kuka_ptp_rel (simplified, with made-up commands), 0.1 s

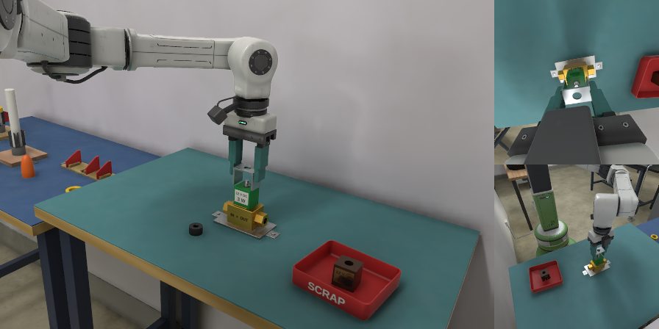R joints -50 77 90 81 -77 -88 -34, 858 55 125, 0 0 -100, 5 -100 0, 48. Torso joints 515. Camera 183 -419 460, 76 54 -36, 59 -81 5

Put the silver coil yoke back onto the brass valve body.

PTP_REL {A1 0.08, A2 -0.51, A3 0.25, A4 -0.39, A5 0.45, A6 0.41, A7 0.21}
GRIP(41.9)
